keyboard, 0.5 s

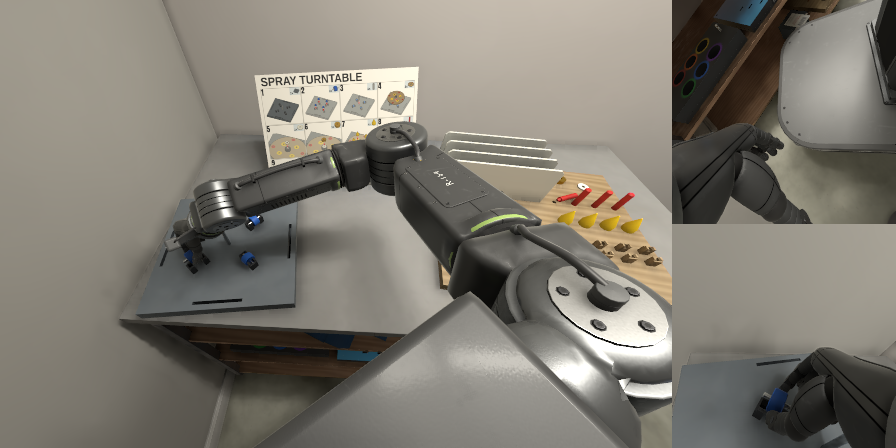R -304 480 294, -21 94 -26, -76 0 65, 12, tips 13 23 104, 12 57 105, 6 38 52, -8 35 48, -18 35 44. L -248 944 -164, -14 89 -44, -27 -46 -84, 81, tips 13 10 103, 18 -89 104, 3 -90 105, -11 -90 102, -24 -88 86. Base. Head -32 52. Camera 1375, 0 79 62, 100 0 0

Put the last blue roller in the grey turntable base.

R> x12
